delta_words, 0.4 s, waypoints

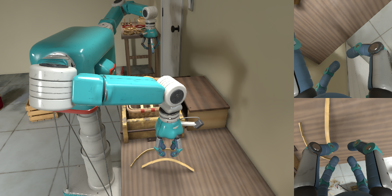R 52 489 525, -1 100 1, -77 0 -64, 27, tips 0 -20 123, 20 0 123, 0 21 123, -21 0 123. L 11 402 1325, 0 100 0, -99 0 -12, 21, tips 0 17 111, 96 0 109, 0 -17 111, -96 0 109. Base. Camera 628, -2 49 87, 100 3 0

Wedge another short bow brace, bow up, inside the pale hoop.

R right 0 tipaway 0 open 21t500483504i523500504m500516504r475500503 L right 0 close 1t500500500i500500500m500500500r500500499 B500500500
